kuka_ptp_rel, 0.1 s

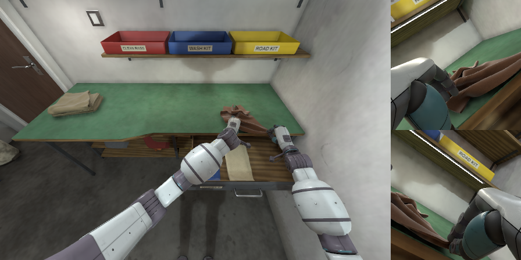R joints 11 30 8 104 12 -14 20, 703 -465 846, 72 -5 -69, 69 -5 73, 0, tips 19 49 153, 30 64 155, 7 64 154. L joints 46 0 -50 90 -19 -55 43, 738 -239 832, 43 -14 -89, -85 28 -45, 72, tips 21 -12 154, 30 -104 155, 6 -104 155. Torso joints 498. Base. Head 0 49. Camera 182 0 1464, 66 0 -75, 0 -100 0

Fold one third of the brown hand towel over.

L: PTP_REL {A1 -0.13, A2 -0.07, A3 0.03, A4 -0.67, A5 -0.28, A6 0.66, A7 0.24}
L: GRIP(72.7)
